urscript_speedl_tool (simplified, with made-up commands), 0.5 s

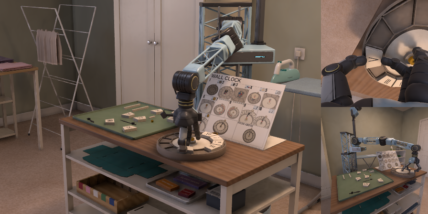R 103 661 1807, 2 100 4, 25 -5 97, 35, tips 0 -32 158, 30 108 169, 0 27 161, -30 114 166. Base. Camera 708, 0 26 97, 100 0 0

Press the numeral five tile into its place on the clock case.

speedl(in_tool([0.000, -0.001, 0.036, 0.00, 0.00, 0.00]), a=5)
rq_move(219)
set_thumb([0.000, -0.003, 0.000])
set_index([0.000, 0.008, -0.005])
set_middle([0.000, 0.000, 0.000])
set_ring([0.000, -0.006, 0.003])
set_base([0.000, 0.000, 0.000])
